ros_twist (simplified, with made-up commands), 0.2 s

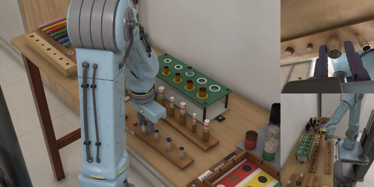R 306 186 43, 0 0 -100, 0 -100 0, 28. Base. Camera -193 -477 765, 48 64 -60, 78 -63 -5

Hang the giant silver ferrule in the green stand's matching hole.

twist: {linear: {x: 0.000, y: 0.000, z: -0.002}, angular: {x: 0.00, y: 0.00, z: 0.00}}
gripper: {position: 0.016}
cmd_vel: {linear: {x: 0.000, y: 0.000}, angular: {z: 0.00}}
